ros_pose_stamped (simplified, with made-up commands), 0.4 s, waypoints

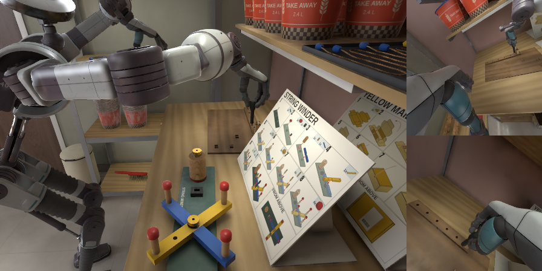R 832 -346 1050, 0 0 -100, 96 -27 1, 14, tips 22 40 153, 33 74 154, 9 75 154. L 509 16 1203, 0 0 -100, -100 0 0, 119, tips 21 14 152, 30 -130 154, 6 -130 154. Camera 270 -1134 1406, 35 81 -47, 91 -41 -2
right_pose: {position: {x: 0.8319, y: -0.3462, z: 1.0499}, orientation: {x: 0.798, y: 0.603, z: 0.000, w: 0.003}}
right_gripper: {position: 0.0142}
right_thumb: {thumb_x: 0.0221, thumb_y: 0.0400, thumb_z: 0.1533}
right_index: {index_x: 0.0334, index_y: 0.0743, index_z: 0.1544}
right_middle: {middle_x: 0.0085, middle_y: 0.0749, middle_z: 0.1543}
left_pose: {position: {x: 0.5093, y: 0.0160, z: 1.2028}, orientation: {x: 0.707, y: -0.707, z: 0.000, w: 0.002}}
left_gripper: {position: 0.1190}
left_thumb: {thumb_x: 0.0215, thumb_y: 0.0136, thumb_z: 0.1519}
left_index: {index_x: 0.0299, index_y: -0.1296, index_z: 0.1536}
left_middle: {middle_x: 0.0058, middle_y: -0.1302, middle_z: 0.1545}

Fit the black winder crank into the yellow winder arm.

right_pose: {position: {x: 0.7411, y: -0.4165, z: 1.0679}, orientation: {x: 0.794, y: 0.608, z: 0.001, w: 0.001}}
right_gripper: {position: 0.0001}
right_thumb: {thumb_x: 0.0221, thumb_y: 0.0561, thumb_z: 0.1483}
right_index: {index_x: 0.0325, index_y: 0.0663, index_z: 0.1514}
right_middle: {middle_x: 0.0085, middle_y: 0.0659, middle_z: 0.1503}
left_pose: {position: {x: 0.5085, y: 0.0151, z: 1.2032}, orientation: {x: 0.707, y: -0.707, z: 0.000, w: 0.000}}
